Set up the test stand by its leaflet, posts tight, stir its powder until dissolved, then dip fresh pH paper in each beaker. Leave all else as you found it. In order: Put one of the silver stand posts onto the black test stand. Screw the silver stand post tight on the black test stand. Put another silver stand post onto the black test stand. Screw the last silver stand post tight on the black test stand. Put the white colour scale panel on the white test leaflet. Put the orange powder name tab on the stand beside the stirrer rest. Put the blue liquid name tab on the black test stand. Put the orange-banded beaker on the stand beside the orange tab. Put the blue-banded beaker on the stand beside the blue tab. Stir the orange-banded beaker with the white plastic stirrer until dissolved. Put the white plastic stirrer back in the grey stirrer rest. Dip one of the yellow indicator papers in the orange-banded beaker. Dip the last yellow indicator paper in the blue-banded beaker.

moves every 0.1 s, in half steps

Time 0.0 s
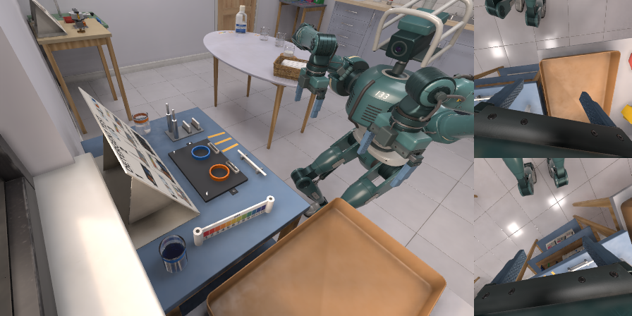C542 R569606443500600500529500404110e574564517 L596599360500600500528500404110e670558359

hold
R500496500 L500496500
R500486500e500486500 L500486500e500486500
R500472500e500470500 L500472500e500470500
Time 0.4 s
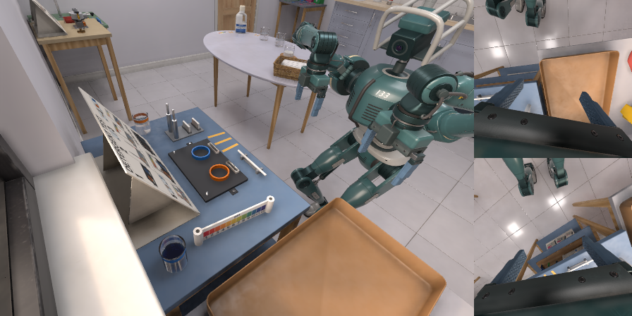C542 R569604443501600500529500404110e574563517 L596597360500600500528500404110e670557359

R500460500e500460500 L500458500e500460500
R500450500e502456499 L500450500e499456502
R500450500e502456499 L500452500e499456502
R500458500e500460500 L500458500e500458500
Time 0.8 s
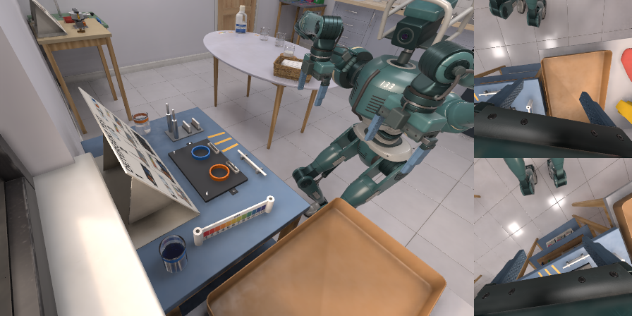C542 R569593443500600500529500404110e575554517 L596586360500600500528500404110e670547360

R500458500e500460500 L500458500e500458500
R500458500e500458500 L500458500e500460500
R500460500e500458500 L500460500e500460500
R500460500e500460500 L500460500e500460500
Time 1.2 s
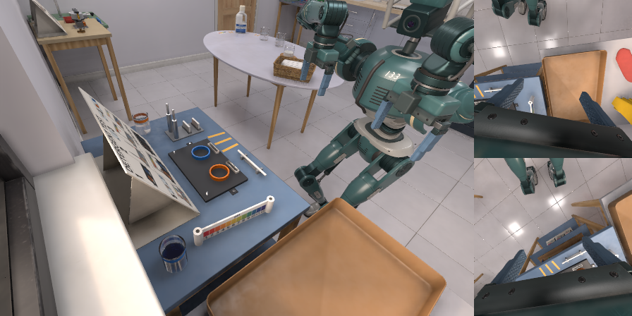C542 R569584443500600500529500404110e575545517 L596577360500600500528500404110e670538360

R500462500e500462500 L500462500e500460500
R500462500e500462500 L500462500e500460500
R500464500e500462500 L500464500e500462500
R500466500e498462501 L500466500e499464498
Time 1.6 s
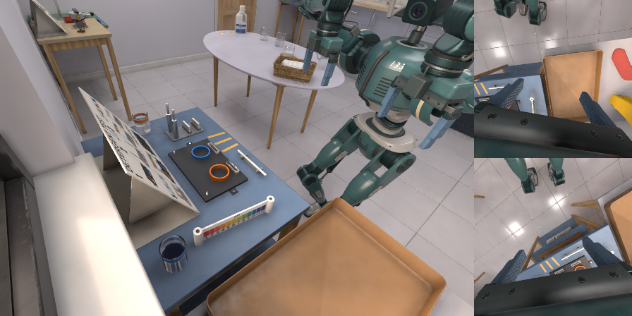C542 R570576443500600500529500404110e575536517 L596569360500600500528500404110e670530360

R500472500e497464503 L500472500e503466495
R500486500e496478501 L500486500e501478498
hold
hold
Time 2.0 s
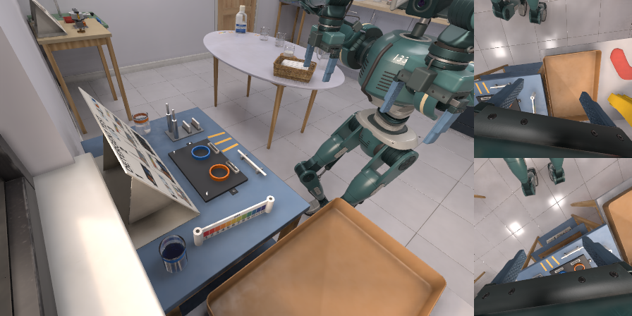C542 R569574443500600500529500404110e574531517 L596566360500600500528500404110e670525359

hold
hold
R500498500
B503499502
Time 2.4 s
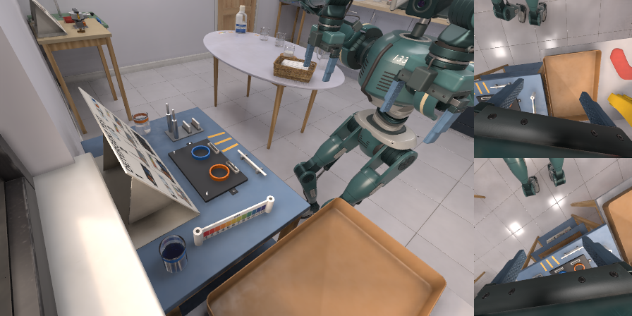C542 R569573443500600500529500404110e574531517 L596566360500600500529500404110e670525359

B511495508
B521491516
B530487524
B539484530
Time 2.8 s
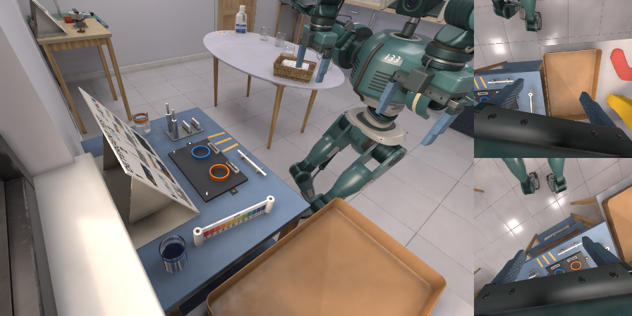C542 R561573439500600500534500406110e564531514 L592566358500600500534500406110e667525360

B547481535
B553479540
B557477543
B560476546
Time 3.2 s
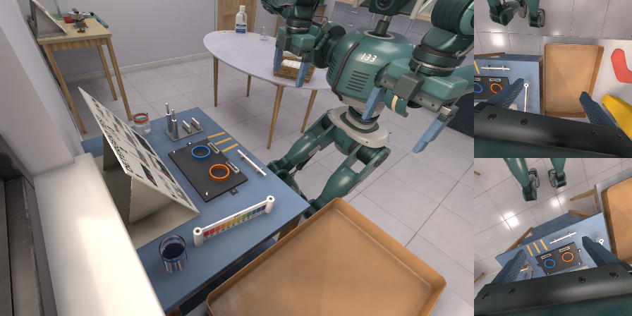C542 R541573427500600500546500411110e536531502 L582566351500600500545500411110e656525363

B561476547
B561476547
B560477545
B556478543
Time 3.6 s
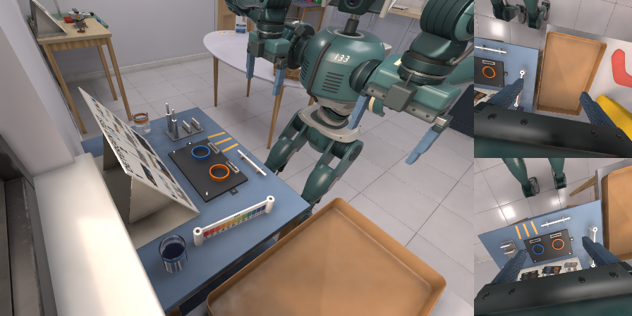C542 R520573411500600500558500419110e505531485 L572566341500600500557500418110e644525364

B551480539
B545482535
B537484529
B528488522
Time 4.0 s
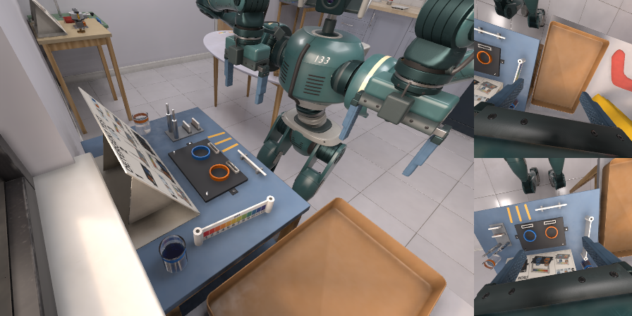C542 R508573398501600500566500425110e484531469 L566566334500600500565500424110e635525363

B519492515
B510496508
hold
hold
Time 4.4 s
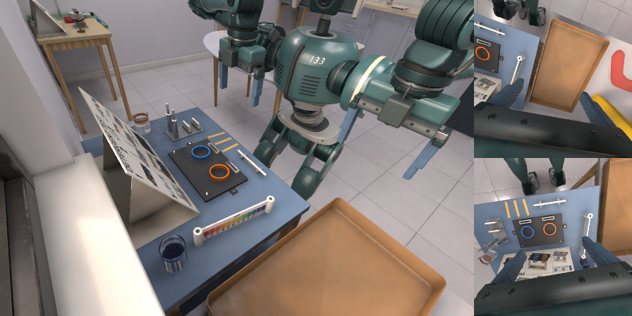C542 R506573395500600500567500426110e478531464 L566566332500600500567500426110e633525363

hold
hold
hold
hold
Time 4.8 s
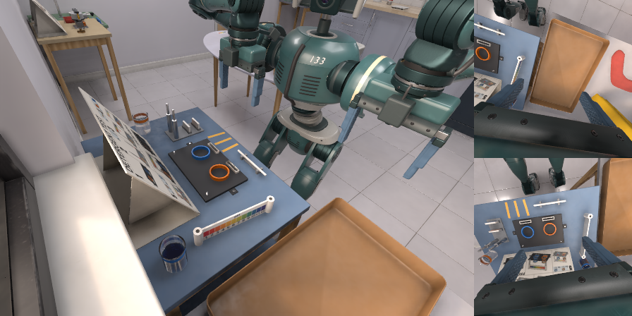C542 R506573395500600500567500426110e479531464 L566566332500600500567500426110e633525363

R499500502500500500460
R488506510500500500460
R475514520500502500460
R457524536500502500460
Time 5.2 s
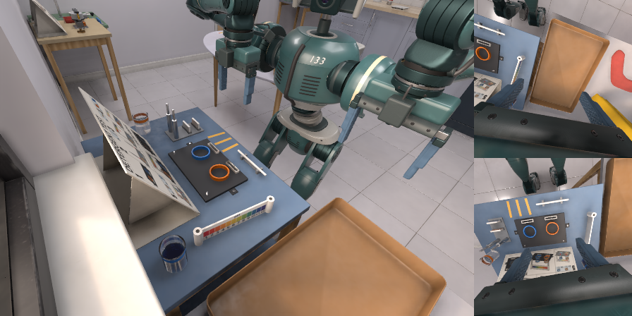C542 R502575399500600500567500426082e476532467 L566566332500600500567500426110e633525363

R442530549500502500460
R434536556500502500460
R432538557500502500467e458522567
R432538557500504500500e464522567
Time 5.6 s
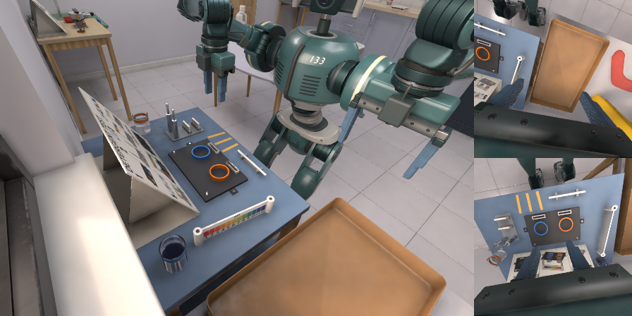C542 R487583411500600500566500424046e466537480 L566566332500600500567500426110e633525363

R434538556e468526566
R434540556502502499500
R434542556502502499500
R434542556500504500500
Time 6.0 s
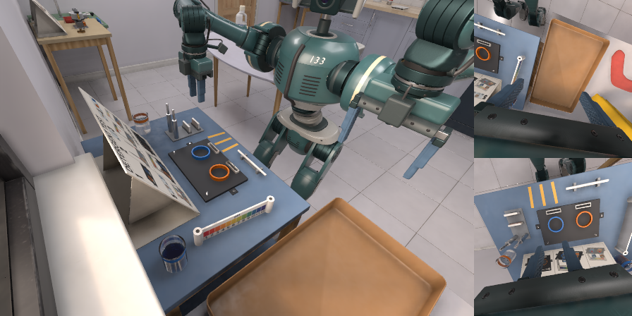C542 R473593423501600500564500423036e459544495 L566566332500600500567500426110e633525363

R434544556
R435546554501502502500e489528560
R437548553501504502500e494526556
R439552552e496530554
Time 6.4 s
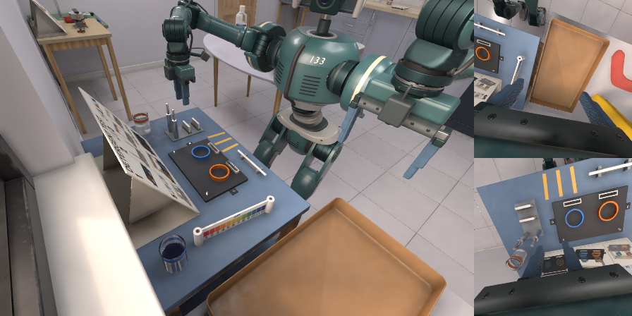C542 R458603435500600500562500422036e457551509 L566566332500600500567500426110e633525363

R442556549500502500500
R450556541502502499500
R459552531500504500500
R477540520
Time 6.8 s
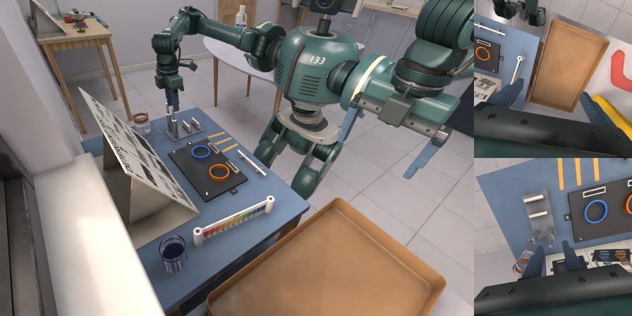C542 R448615444501600500560500420036e456558518 L566566332500600500567500426110e633525363

R490528509
R499514502
hold
R500500500
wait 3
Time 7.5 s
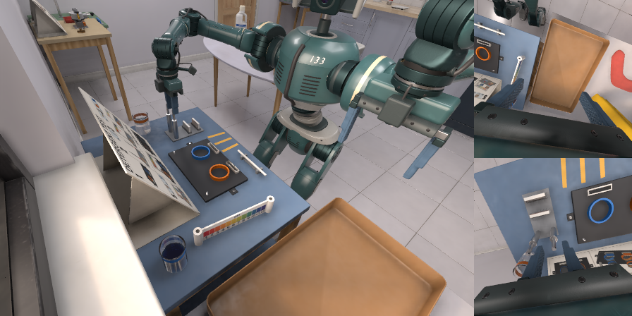C542 R448618444500600500560500420036e456559519 L566566332500600500567500426110e633525363

hold
R499524498
R499550498502500499500
R499556498
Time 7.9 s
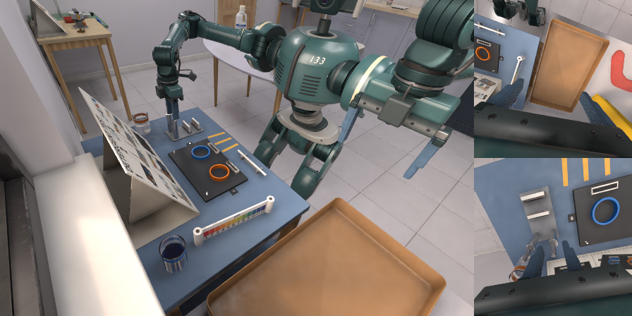C542 R448624444501600501560500420036e455561518 L566566332500600500567500426110e633525363

R499548498
R502540499
R502534499e499504496
R500528500
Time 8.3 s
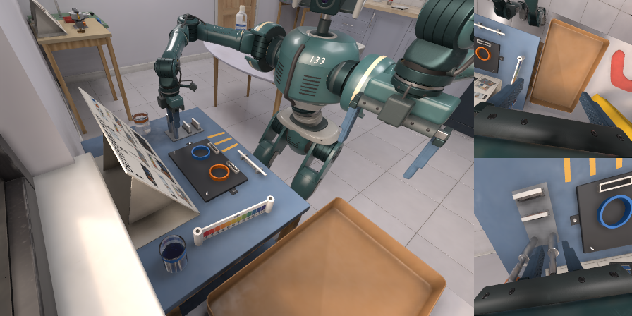C542 R448633444501600501560500420036e455564517 L566566332500600500567500426110e633525363

R500520500
R500514500
R500508500
hold
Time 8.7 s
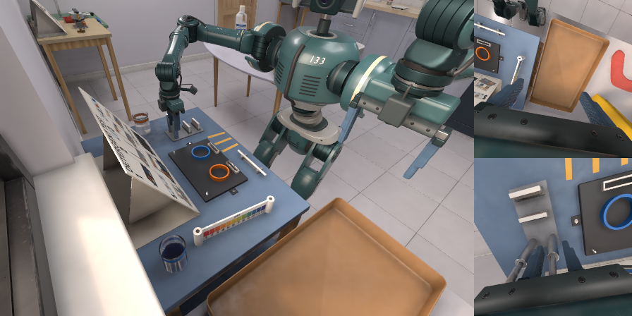C542 R448636444501600501560500420036e455565517 L566566332500600500567500426110e633525363

hold
R500500500500500500464
hold
hold
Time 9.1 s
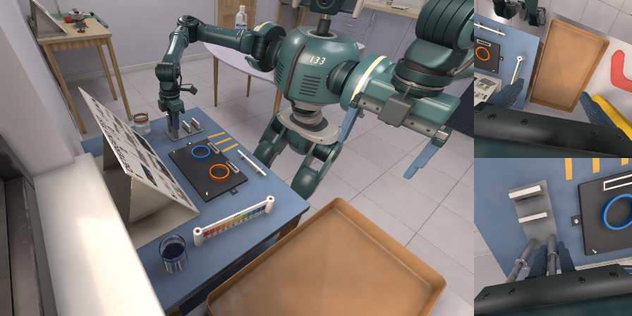C542 R448636444501600501560500420019e455565517 L566566332500600500567500426110e633525363

hold
hold
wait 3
R500482500
R503462497
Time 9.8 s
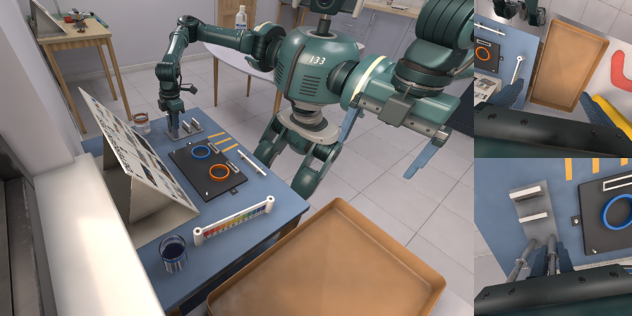C542 R448634444501600501560500420018e455565517 L566566332500600500567500426110e633525363

R513460475
R526468448
R535480429500502500500
R542488418
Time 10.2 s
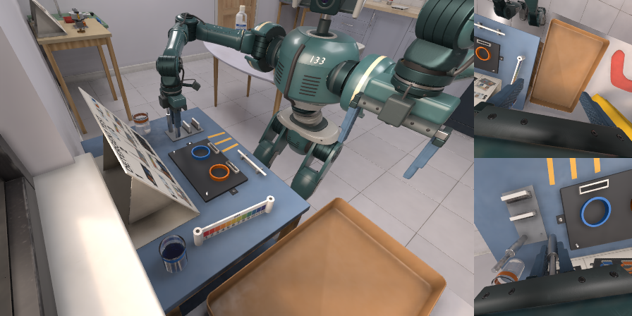C542 R453627434500600501560500420018e454562508 L566566332500600500567500426110e633525363

R546496417500502500500e503488413
R545496415500502500500
R544496413
R544500413498502501500
